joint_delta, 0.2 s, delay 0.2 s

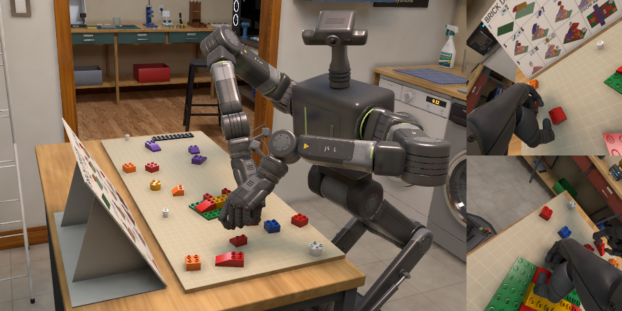R joints 136 5 -131 102 -39 32 149, 413 49 24, 1 -24 -97, -1 97 -24, 13, tips 19 27 105, 17 68 108, 6 44 74, -10 40 65, -21 39 59. L joints 112 51 -101 112 63 -67 65, 545 198 57, 0 1 -100, -100 5 0, 16, tips 17 -25 107, 17 -68 108, 6 -44 74, -10 -40 66, -22 -39 59. Torso joints 180. Base. Camera 1183 1043 642, -55 -76 -35, -82 57 4

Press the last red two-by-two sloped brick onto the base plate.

R500508502498503508492502t495498503i500500500m499500500r500500500l500500500 L502501501502500498501501t500500500i500500500m500500500r500500500l500500500 B500500500
